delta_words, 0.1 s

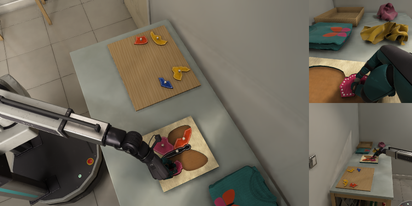R 48 1005 201, 61 77 17, 26 1 -96, 0, tips 17 36 122, 17 59 122, 7 34 78, -8 30 71, -17 31 63. Camera 1037, -3 89 45, 100 3 0

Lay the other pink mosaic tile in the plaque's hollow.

R right 1 down 1 near 3t500499500i500499500m500500500r500500501l501500501
